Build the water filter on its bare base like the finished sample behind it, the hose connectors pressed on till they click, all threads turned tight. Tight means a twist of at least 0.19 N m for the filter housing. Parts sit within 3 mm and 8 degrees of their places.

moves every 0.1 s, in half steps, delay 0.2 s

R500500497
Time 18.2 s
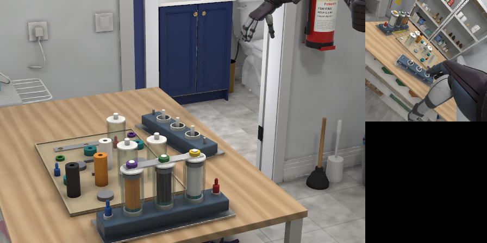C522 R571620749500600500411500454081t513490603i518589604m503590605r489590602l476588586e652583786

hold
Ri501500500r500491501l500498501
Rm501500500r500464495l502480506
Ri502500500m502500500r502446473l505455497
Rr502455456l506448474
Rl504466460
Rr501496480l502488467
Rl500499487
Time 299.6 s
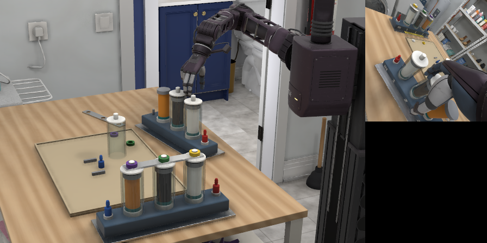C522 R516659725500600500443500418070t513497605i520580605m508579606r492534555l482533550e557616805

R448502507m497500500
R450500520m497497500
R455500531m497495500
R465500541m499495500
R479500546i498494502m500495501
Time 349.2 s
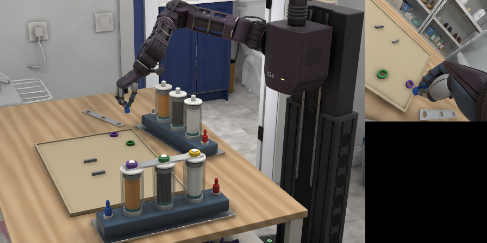C522 R459674734495600499407495463003t513531604i520546605m505548606r492536549l481535544e502613803

B492482500
hold
hold
hold
hold
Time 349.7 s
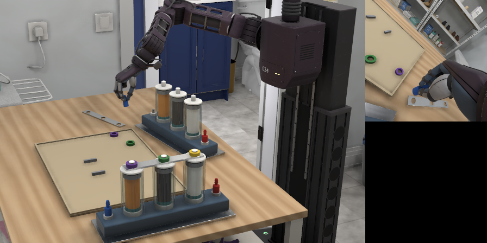C522 R457674745495600499407495463003t513531604i520546605m505548606r492536549l481535544e499613817

hold
hold
hold
hold
R520494503502492503500
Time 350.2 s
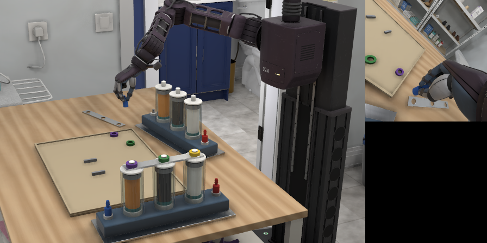C522 R457674745495600499407495463003t513531604i520546605m505548606r492536549l481535544e499613817

R540490510502482506500
R566492521504468509500
R583502525504460512500
R593510528505456514500i499496499m500498499
R591514525504456515500t501508498m500497499
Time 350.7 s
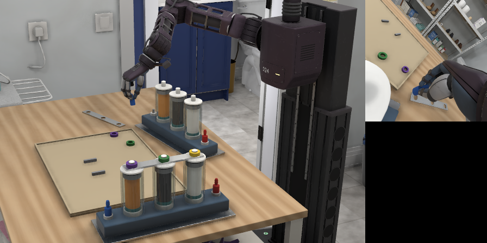C522 R465673748490600500414492450003t513531604i520546605m505548606r492536549l481535544e501613823

R569520519503466510500t501509497i499495498
R548524511502478506500r500500499l501500499
R524518505501490502500t500508497
Rt500506498i499496499m500497499
R502502499
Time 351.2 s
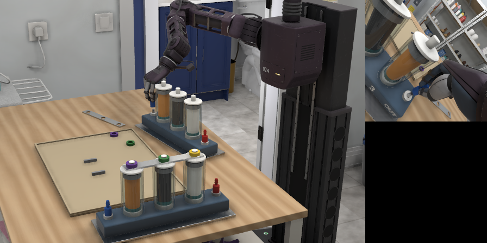C522 R481677752481598498432486428002t513532604i520546605m505548606r492536548l482535544e505619835

Rt501506498r500500501l500500501
hold
hold
hold
R500500497
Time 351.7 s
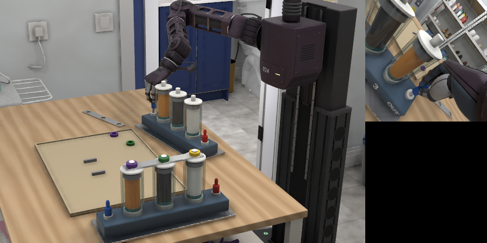C522 R482678753481598498433486427003t512531604i519546606m505548606r492536549l482535544e506619836

hold
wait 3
R500502500499500496500
R500506500500498493500
R500508500498498494500
R500508500
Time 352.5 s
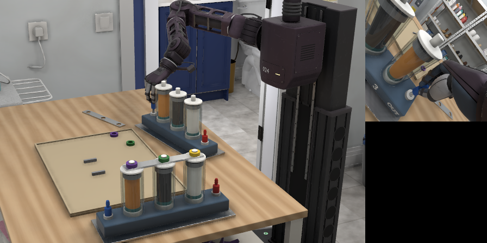C522 R481678752482598498433487427003t512531604i519546606m505548606r492536549l482535544e506619835

R503510500
R503512500
R502512499
R502514499t501508498i499495498
Rm500494497
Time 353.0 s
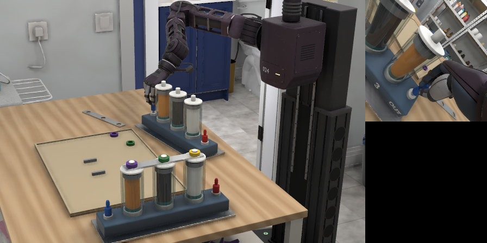C522 R481680753484599497433487427003t512532604i519545606m505548606r492536549l482535544e506620836

Ri500496499m500494498r500500499l500500499
Rt501509497i499496498
hold
Rm499494497r499500499
R503508500
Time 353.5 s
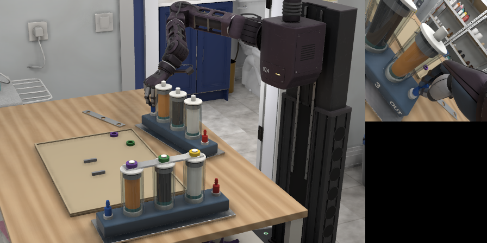C522 R481681752484599497433487427002t512532604i520545605m506548606r492536548l482535544e506621836

R503512500
R503516500
R503522500
R503524500
R501528502t502506498i500496499m500494498
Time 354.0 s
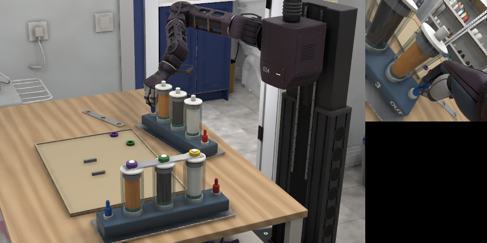C522 R481682752484599497433487427002t512533604i519546605m505549606r491536548l482535543e505621836

R500532500
R501536502
R500530500
hold
R496502495500500500500
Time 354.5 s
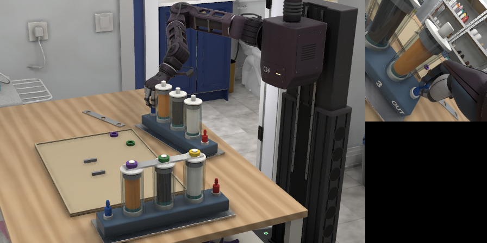C522 R481683752483598496433486427002t511532604i520545605m505549605r491536548l482535543e505622835

hold
Rt502508497i499496498m500494498
Rt502510497i499497499m500496499
Ri499498499
Rr500501499
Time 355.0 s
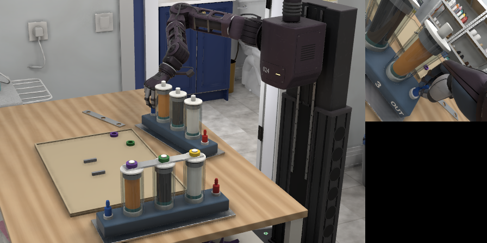C522 R481683752483598496433485427002t512531604i520544605m505547605r491536548l482535543e505622836

Rl500500499
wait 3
R500502497t501507498i500499500m500498499
Rt500502500i500499500m500499500
R498500497t500498500i500501500m500501500
R500496497t500496500i500504500m500504500
R500480497t500493500i501509500m500508500r500500501l500500501
R502462499t501491500i500512500m500509500r500499504l501498502
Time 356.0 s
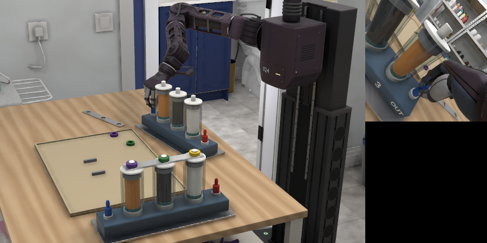C522 R481683752483598496433485427004t512529605i520544605m505547605r491536547l481535543e505622836

R502450499r500499503l501499504
R502452499t501498500r500498505
R502468499r500500503l500500502
Rr500501503l500500503
Rt500501500r500500502
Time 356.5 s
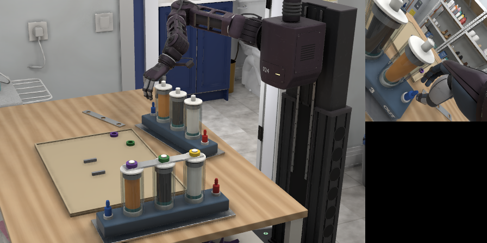C522 R481674752483598496433485427024t512520605i520557605m505557605r491535551l482533546e507619837

hold
Rl500500501
Rt500499500i500501501m500499500
Rt500493501i499509502m499493495
Rt500481501i497521502m499484481r500500501
Rt500473499i496527499m500482468l501500501
Rt500474498i495523497m500489466
